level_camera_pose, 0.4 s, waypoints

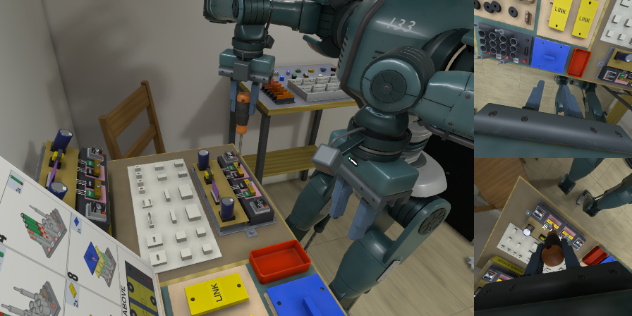R 34 312 671, 0 100 0, 95 0 -32, 32. L 178 318 328, 0 100 0, -35 0 94, 34. Base. Camera 534, 4 56 83, 100 -6 0
R509578418500600500595500468032 L545580332500600500465500594034 B500500500

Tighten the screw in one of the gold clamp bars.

R508579418498600500535501406020
